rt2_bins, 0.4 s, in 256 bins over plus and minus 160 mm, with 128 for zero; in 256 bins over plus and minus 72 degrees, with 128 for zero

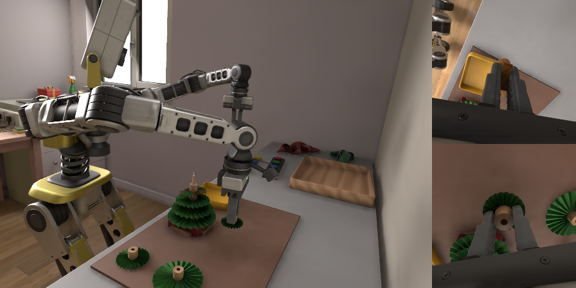R 579 -173 120, 0 0 -100, 0 -100 0, 23. L 478 267 259, 0 0 -100, 100 9 0, 9. Base. Camera 688 -790 471, -25 93 -26, 96 28 7

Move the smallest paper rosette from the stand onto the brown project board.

0 131 126 83 128 128 128 209 128 128 128 128 128 128 236 128 128 128
